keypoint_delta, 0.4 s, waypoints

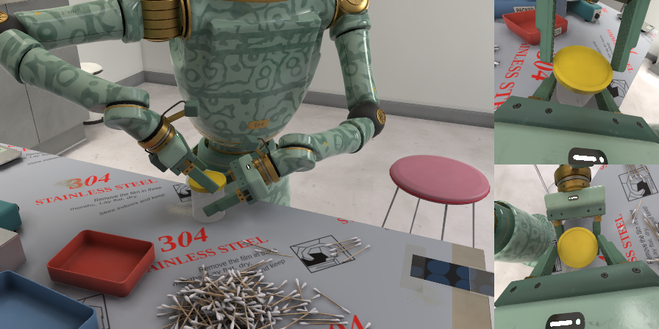R -84 423 757, 60 77 22, 34 0 -94, 76. L -83 479 758, -89 42 -20, -22 0 98, 67. Camera 1134, 0 46 89, 100 0 0

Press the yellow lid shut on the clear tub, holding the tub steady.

R500509501502502492497501507 L499500500501500495499500504
